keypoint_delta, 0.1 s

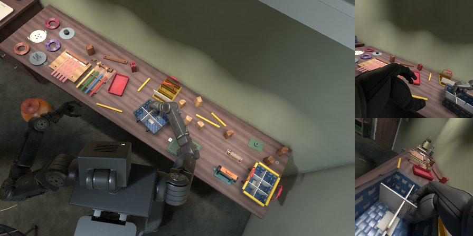R -40 1308 540, -18 98 -11, -74 -6 67, 3, tips 12 31 104, 20 47 106, 5 46 106, -9 36 47, -18 35 43. L -409 1108 450, 81 58 9, 11 0 -99, 46, tips 13 -10 104, 20 -69 105, 6 -68 105, -9 -33 56, -18 -33 50. Base. Camera 1370, 9 93 36, 100 -10 0

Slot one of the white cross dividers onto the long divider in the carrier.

R499481500509500492492499507t500492500i500509500m500509500r500500501l500500501 L500500500499500504500500495t500500500i500500500m500501500r500500500l501500499 B500500500
